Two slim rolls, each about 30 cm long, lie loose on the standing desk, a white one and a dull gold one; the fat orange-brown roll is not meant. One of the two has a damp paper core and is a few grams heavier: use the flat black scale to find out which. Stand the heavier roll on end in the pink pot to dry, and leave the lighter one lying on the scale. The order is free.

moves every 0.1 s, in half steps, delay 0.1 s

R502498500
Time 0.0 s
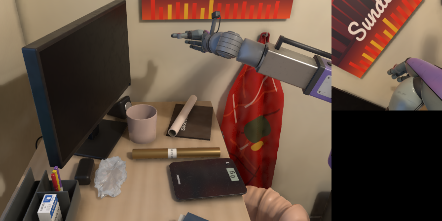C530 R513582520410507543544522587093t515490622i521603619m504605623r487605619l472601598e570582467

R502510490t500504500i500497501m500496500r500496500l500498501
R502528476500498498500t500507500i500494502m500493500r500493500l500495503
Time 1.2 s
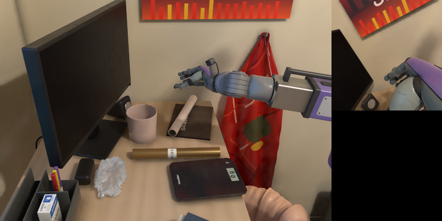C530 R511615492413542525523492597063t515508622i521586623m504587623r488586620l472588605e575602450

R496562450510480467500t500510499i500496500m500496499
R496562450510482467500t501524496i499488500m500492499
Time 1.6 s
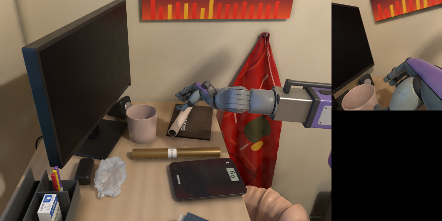C530 R510630481422560518507480598042t515523620i521579623m504581622r488585620l472587605e575609444

R496572448509484473500
R496570450505488481500i500502499
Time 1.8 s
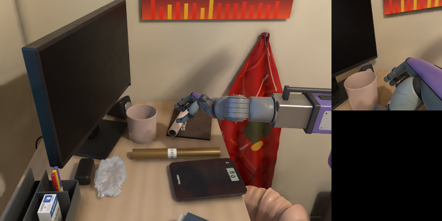C530 R510638475429568515498476597056t515514622i521584623m504584623r488585620l472587605e575613441

R498566456503492488500
R499556463501496494500
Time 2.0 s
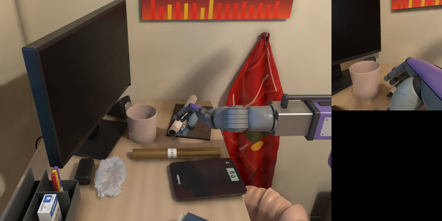C530 R509646469432572514492474596059t515511622i521585623m504585623r488585620l472587605e574617437

R500536475
R500514490
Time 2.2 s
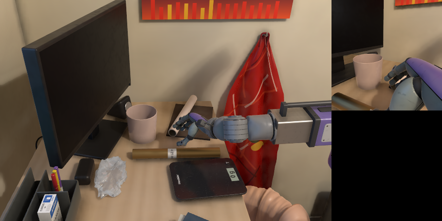C530 R509652465433573514491474596060t515510622i521585623m504585623r488585620l472587605e573622434

hold
R503498503
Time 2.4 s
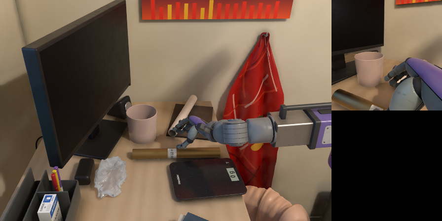C530 R509653465433573514491474596060t515510622i521585623m504585623r488585620l472587605e573624433

hold
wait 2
R503496503
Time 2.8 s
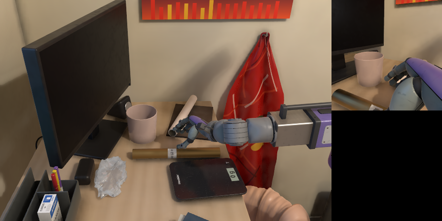C530 R509653465433573514491474596060t515510622i521585623m504585623r488585620l472587605e573624433

hold
hold
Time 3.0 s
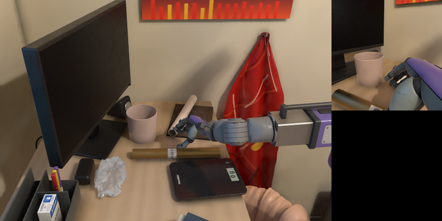C530 R509653465433573514491474596060t515510622i521585623m504585623r488585620l472587605e573624433

R501502502i500497500m500499499
R498516501t500503500i500495500m500496499r500497500l500497501
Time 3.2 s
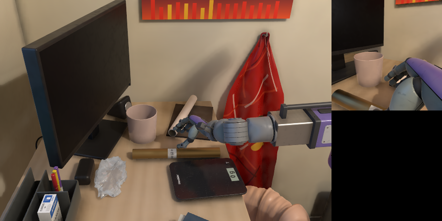C530 R509653465433573514491474596060t515510622i521585623m504585623r488585620l472587605e573624433

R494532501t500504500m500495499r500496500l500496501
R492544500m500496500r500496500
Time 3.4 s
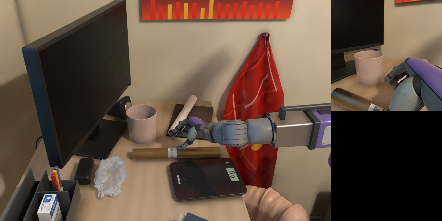C530 R509655465433573514491474596056t515511622i521581623m504583622r488584620l472585605e573625433

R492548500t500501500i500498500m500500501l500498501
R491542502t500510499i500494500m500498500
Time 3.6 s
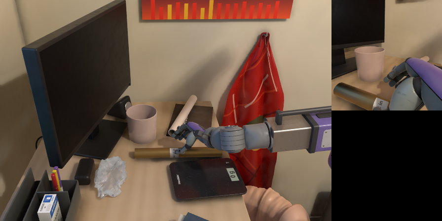C530 R507661465433573514491474596051t515514622i521580623m504581622r488582620l472583606e572629433

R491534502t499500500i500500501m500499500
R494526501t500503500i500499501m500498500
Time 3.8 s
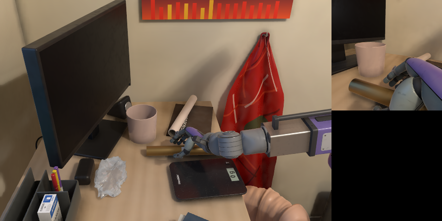C530 R506665465433573514491474596046t515517622i521577623m504581623r488581620l472583606e571633433

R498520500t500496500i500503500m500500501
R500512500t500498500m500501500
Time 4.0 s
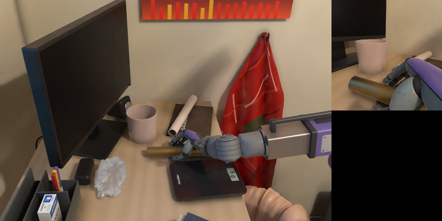C530 R505668465433573514491474596047t515517622i521578623m504580623r488581620l472582606e570636433

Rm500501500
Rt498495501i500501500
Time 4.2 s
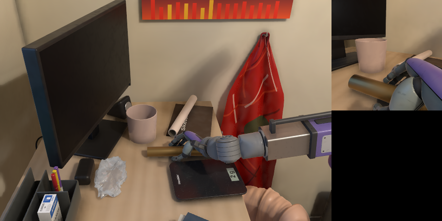C530 R506669465433573513491474596046t517519621i521579623m504580623r488581620l472582606e569637433

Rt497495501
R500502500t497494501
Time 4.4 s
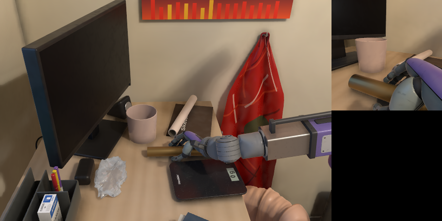C530 R505669465433573513491475596047t517518622i521580623m504581623r488581620l472582606e569637433

Rt496494500
R500486500t496494500
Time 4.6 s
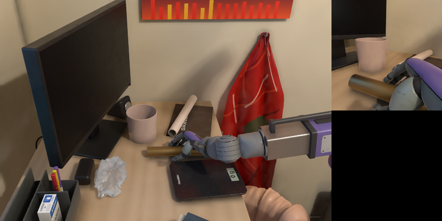C530 R505669465433573513491475596048t517517622i521580623m504581623r488581620l472582606e569637433

R500466498t496493500
R514442501t498496500
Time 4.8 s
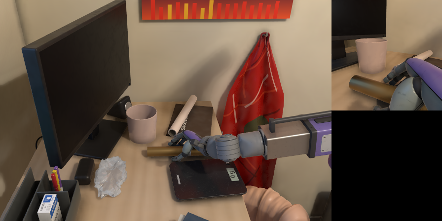C530 R505667465433573513491475596051t514514622i521580623m504581623r488581620l472582606e569636433

R533428508t501501500
R552454513t502503500
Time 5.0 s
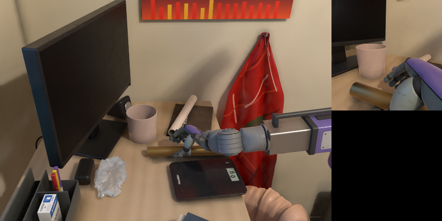C530 R507660465433573513491474596054t513511622i521580623m504581623r488581620l472582606e570631433

R566498516
R554534513t501502500
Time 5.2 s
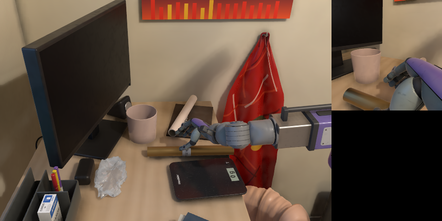C530 R513657467433573513491474596052t515513622i521580623m504581623r488581620l472582606e575627434

R529550507
R508548502
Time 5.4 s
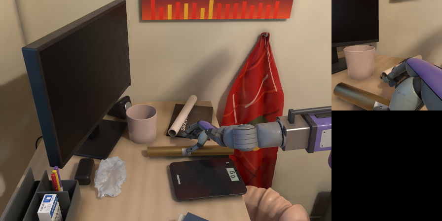C530 R518661468433573513491474596051t515514622i521580623m504581623r488581620l472582606e582630435

R502540500
R502524500
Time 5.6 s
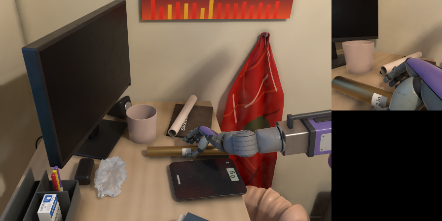C530 R518667468433573514491474596051t515515622i521580623m504581623r488581620l472582606e582634435

hold
hold
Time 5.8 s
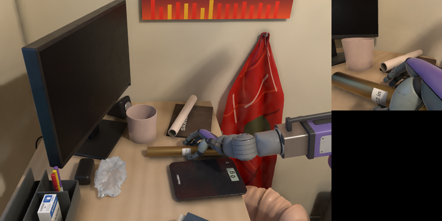C530 R518669468433573514491474596051t515515622i521580623m504581623r488581620l472582606e582637435

Rt500499500i500501500
Rt500503500i500497500m500496500r500496500l501496501
Rt500504500i500496500m500495500r500495500l501495501
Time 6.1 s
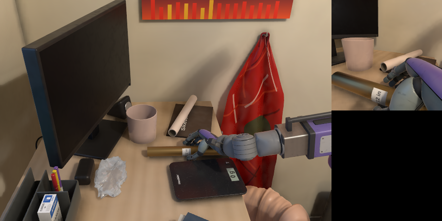C530 R518669468433573514491474596051t515514622i521580623m504581623r488581620l472582606e582637435

Rm500495500r500495500
Rt500503500i500495500m500495500r500495500l500495501
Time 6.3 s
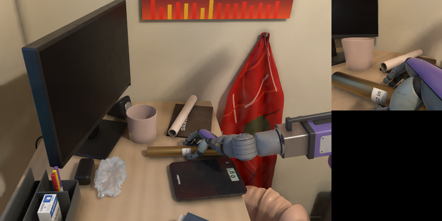C530 R518669468433573514491474596045t515517622i521577623m504577623r488577620l473579607e582637435

Ri500494500m500495500r500494500l500495501
Rt500502500i500494500m500495500r500494500l500495501
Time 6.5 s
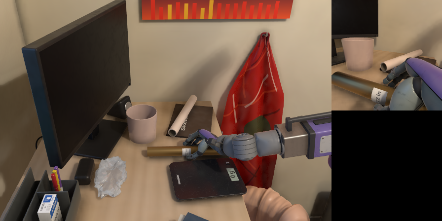C530 R518669468433573514491474596041t515519622i521575623m504574623r488575620l473576607e582637435

Rt500504500i500494500m500495500r500494500l500495500
Rt500505500i500494500m500495500r500494500
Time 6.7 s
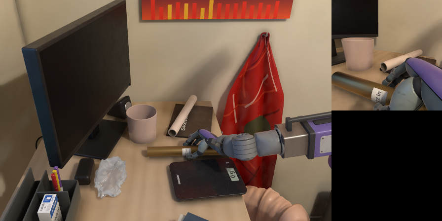C530 R518669468433573514491474596037t515519622i521571623m504571623r488571620l473573608e582637435

Rt500506500i500494500m500495500r500494500l500497500
Rt500502500i500498500m500495500r500494500l500495500
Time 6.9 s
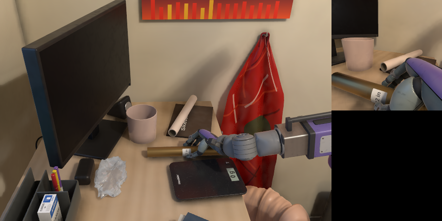C530 R518669468433573514491474596032t515522623i521569623m504568623r488567620l473570608e582637435

R502500500t500506498i500496499m500499499r500495500l500493500
Rt501513496i500492498m500497498
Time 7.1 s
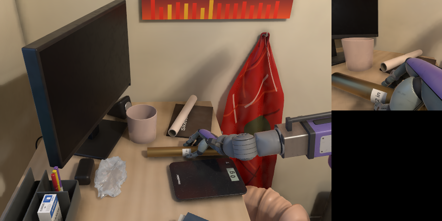C530 R518669468433573514491474596031t515522623i521568623m504567624r488564620l473568608e582637435

Rt501520494i500489497m500496498
Ri499488497m500495498r500497499
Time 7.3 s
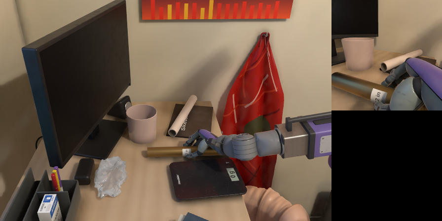C530 R518669468433573514491474596029t516523622i521568623m504568623r488563620l473564608e582637435

R501486502r500496499
R501464502i499488498
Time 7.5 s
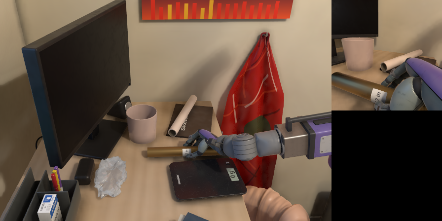C530 R518669468433573514491474596029t515523622i521567623m504567623r487562620l473564608e582637435

R502446500m500495499r500497499
R502438500r500498499
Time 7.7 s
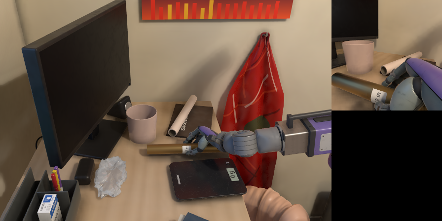C530 R518664468433573513491474596029t515523622i521567623m504567622r487562620l473563608e582634435

R502450500
hold
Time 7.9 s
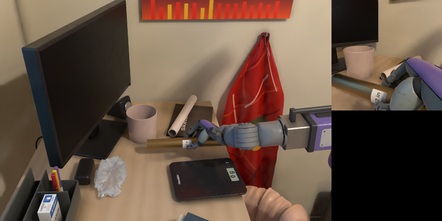C530 R518658468433573513491474596029t515523622i521567623m504567623r487562620l473563608e582629435

R502494500
hold
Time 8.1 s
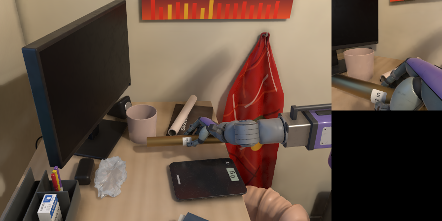C530 R518656468433573513491474596029t515523622i521567623m504567623r487562619l473563608e582626435

hold
R508488494501496504500
R513472481504490509500
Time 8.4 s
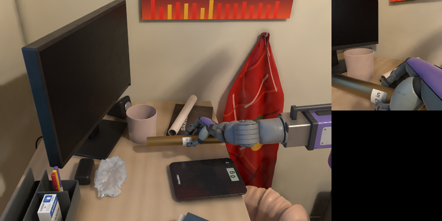C530 R518656468433573514491474596029t515523622i521567623m504567623r487562619l473563608e583627435

R513466472507482514500
R509470473508476516500
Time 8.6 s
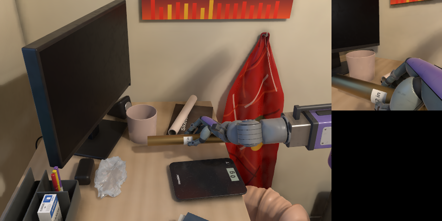C530 R519654466431571512489472595029t515523622i521567623m504567623r487562619l473563608e585626434

R497476477510470517500
R486482480510468517500
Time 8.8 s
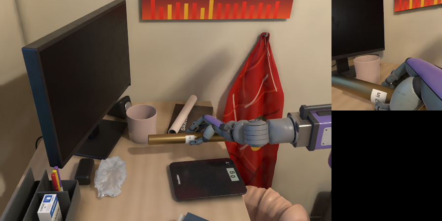C530 R520650462426566508482469593029t515523622i521567623m504567623r487562619l473563608e590626434

R478484482508466516500
R477484484508466516500
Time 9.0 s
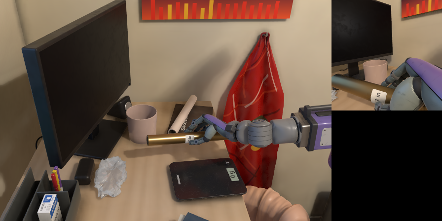C530 R518648460421562502473464589029t515523622i521567623m504567623r487562619l473563608e592627436

R480484483507464512500
R485486484508464510500
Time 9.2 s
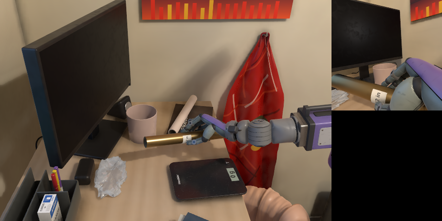C530 R515647457418557493465459584029t515523622i521567623m504567623r487562619l473563608e593629439

R489488485506462508500
R496490485505462505500
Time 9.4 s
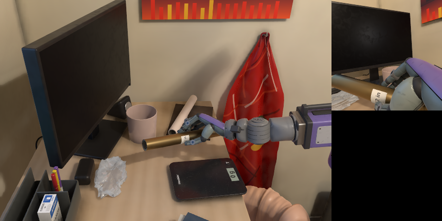C530 R513645455418555484455455577029t515523622i521567623m504567623r487562619l473563608e593629442

R501486488505468505500
R504490493504478501500
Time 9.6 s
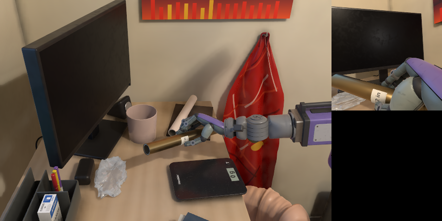C530 R512644453420554474446453569029t515523622i521567623m504567623r487562619l473563608e594629446

R505496495502484499500
R506498493502484499500
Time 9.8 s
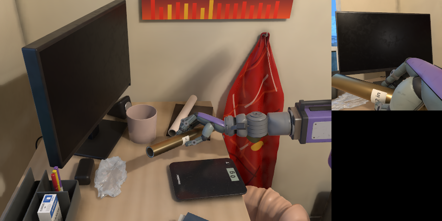C530 R513643451422553468440451563029t515523622i521567623m504567623r487562619l473563608e594629449

R508496494500484498500
R510494492503480497500
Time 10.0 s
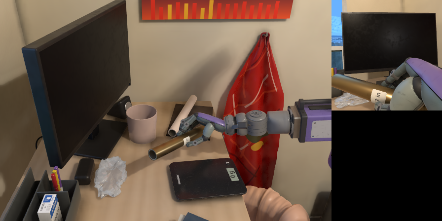C530 R513643450424554464436451559029t515523622i521567623m504567623r487562619l473563608e594629451

R516494485503472495500
R524496479504466493500
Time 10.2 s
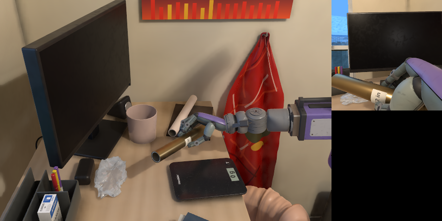C530 R514643449428556459432451554029t515523622i521567623m504567623r487562619l473563608e595628453

R528498476504464491500
R533498473503464488500
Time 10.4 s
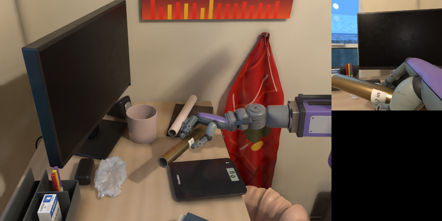C530 R517643447435558452424452545029t515523622i521567623m504567623r487562619l473563608e595627456

R538500472501464486500
R543504469502464484500
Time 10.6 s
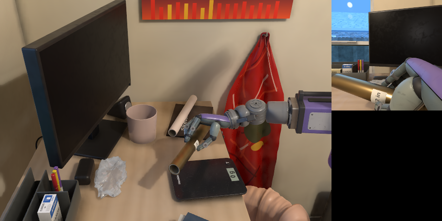C530 R520643443444561444417455534029t515523622i521567623m504567623r487562619l473563608e596625459

R544508470502466484500
R545514468502468482500
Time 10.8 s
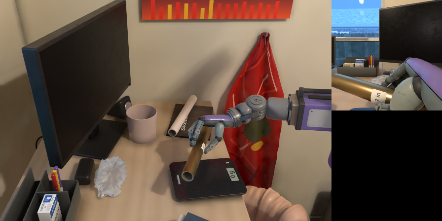C530 R525644440455565438411460522029t515523622i521567623m504567623r487562619l473563608e596623461

R539524466501470480500
R530540470500474482500
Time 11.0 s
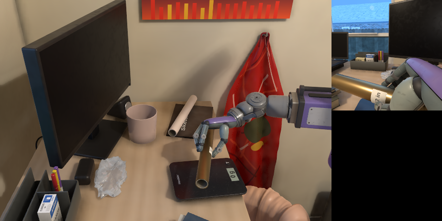C530 R530646436467568434407466511029t515523622i521567623m504567623r487562619l473563608e596622462

R517556480500486490500t500519494r501498499
R509560488501494496500
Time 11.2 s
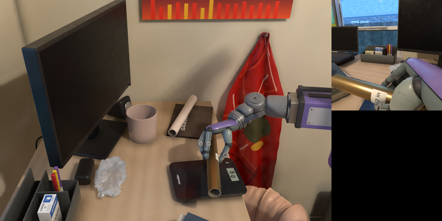C530 R534650433478570432404472502029t515523622i521567623m504567623r487562619l473563608e595624462

R506548493
R504534499
